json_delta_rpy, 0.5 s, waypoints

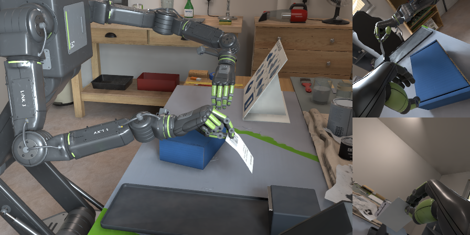R 592 -279 919, 86 -6 -50, 50 -4 86, 0, tips 17 42 123, 24 51 125, 7 51 125, -10 43 56, -22 42 51. L 557 85 868, -2 -8 -100, 14 99 -8, 32, tips 15 -24 124, 21 -70 126, 4 -70 125, -13 -71 121, -27 -73 109. Base. Camera 567 -1153 1324, -12 92 -38, 99 13 0

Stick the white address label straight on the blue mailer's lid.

{"right": {"position": {"x": -61.2, "y": 103.4, "z": -1.4}, "rotation": {"roll": -0.2, "pitch": -0.1, "yaw": 1.0}, "grip": 0.01, "thumb": {"thumb_x": 2.9, "thumb_y": 31.0, "thumb_z": -17.1}, "index": {"index_x": -4.3, "index_y": -15.7, "index_z": -7.9}, "middle": {"middle_x": -2.3, "middle_y": -14.9, "middle_z": -9.1}, "ring": {"ring_x": -0.2, "ring_y": -0.7, "ring_z": 0.4}, "little": {"little_x": 0.4, "little_y": 0.0, "little_z": 0.0}}, "left": {"position": {"x": 0.1, "y": 0.1, "z": -0.1}, "thumb": {"thumb_x": 0.6, "thumb_y": 1.0, "thumb_z": -0.3}, "index": {"index_x": 0.4, "index_y": -0.8, "index_z": -0.4}, "middle": {"middle_x": 0.0, "middle_y": -0.2, "middle_z": 0.7}, "ring": {"ring_x": 0.0, "ring_y": 0.1, "ring_z": 0.0}, "little": {"little_x": -0.1, "little_y": 0.2, "little_z": 0.0}}, "base": {"forward": 0.2, "left": -0.1, "turn_left": 0.0}}
